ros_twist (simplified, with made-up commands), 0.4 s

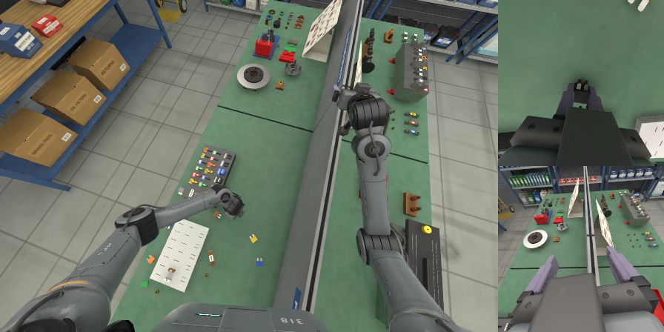R 684 -315 511, 85 -19 -49, -16 -98 9, 94. L 325 75 24, 0 0 -100, -82 57 0, 27. Base. Camera 216 3 974, 36 2 -93, 6 -100 0

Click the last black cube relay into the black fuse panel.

right_twist: {linear: {x: 0.000, y: 0.000, z: 0.000}, angular: {x: 0.00, y: 0.00, z: 0.00}}
right_gripper: {position: 0.094}
left_twist: {linear: {x: 0.002, y: 0.000, z: 0.079}, angular: {x: 0.00, y: 0.00, z: 0.19}}
left_gripper: {position: 0.000}
cmd_vel: {linear: {x: 0.000, y: 0.000}, angular: {z: 0.000}}
